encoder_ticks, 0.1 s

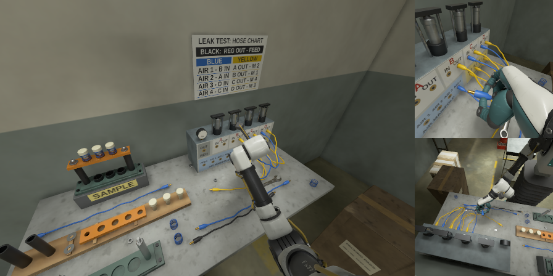R joints 22 24 107 -7 -89 82, 540 -422 1032, 53 11 -84, 27 -96 4, 2, tips 17 34 107, 18 58 109, 6 45 62, -10 43 56, -22 41 51. Torso joints 379. Base. Head -22 33. Camera 84 -38 1500, 76 -31 -56, -38 -93 1
2298,2320,3269,1970,1037,2980,2,17,34,107,18,58,109,6,45,62,-10,43,56,-22,41,51,379,0,0,2048,1797,2425

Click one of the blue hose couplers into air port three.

2379,2225,3122,1812,1060,3026,0,21,59,88,25,31,88,6,45,62,-11,43,56,-21,41,52,379,0,0,2048,1797,2425
